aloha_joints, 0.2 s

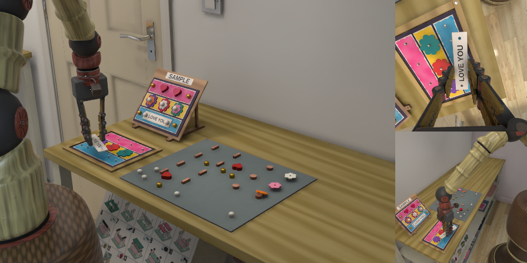R joints -67 33 28 77 0 41 -30, 287 600 57, 0 1 -100, -99 -12 0, 28. Torso joints 253. Base. Camera 83 -966 716, 29 87 -39, 95 -32 -3
[-1.165, 0.574, 0.489, 1.352, 0.005, 0.709, -0.530, 0.21, 0.253, 0.000, 0.000, 0.000]

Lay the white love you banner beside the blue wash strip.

[-1.170, 0.590, 0.493, 1.344, 0.002, 0.701, -0.686, 0.20, 0.253, 0.000, 0.000, 0.000]
